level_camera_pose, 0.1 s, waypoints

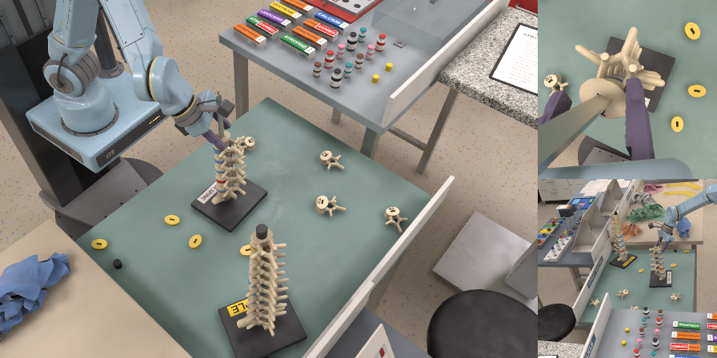R -88 736 684, 58 81 -7, -13 0 -99, 52. Base. Camera 967, 2 78 62, 100 -2 0
R478684421558581493487500401052 B500500500

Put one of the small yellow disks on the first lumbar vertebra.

R477682420559581493488500401052 B500501500
